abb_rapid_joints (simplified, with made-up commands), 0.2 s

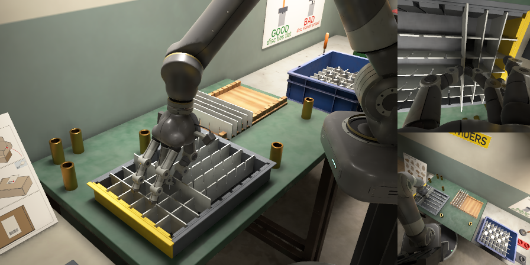R joints 6 23 13 119 -9 38 -56, 536 79 933, 7 11 -99, 61 78 13, 0, tips 0 -11 175, 30 95 176, 0 8 177, -30 96 176. Torso joints 767. Base. Camera 434 822 1501, 5 -86 -51, -100 -7 2
MoveAbsJ [5.6,23.5,13.3,119.3,-8.8,38.3,-56.1], v10, fine, tool0;
g_MoveTo 0.0;
Set_thumb [0.0,-11.3,174.7];
Set_index [30.3,95.1,176.5];
Set_middle [0.0,7.6,177.2];
Set_ring [-30.3,95.5,176.0];
Set_torso [767.4];
Set_base [0.0,0.0,0.0];

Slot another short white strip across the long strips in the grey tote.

MoveAbsJ [5.5,24.7,13.2,119.6,-8.5,36.7,-55.8], v60, fine, tool0;
Set_thumb [0.0,8.4,163.7];
Set_index [30.3,94.9,176.6];
Set_middle [0.0,-25.8,156.8];
Set_ring [-30.3,95.6,175.9];
Set_base [0.1,0.0,0.0];
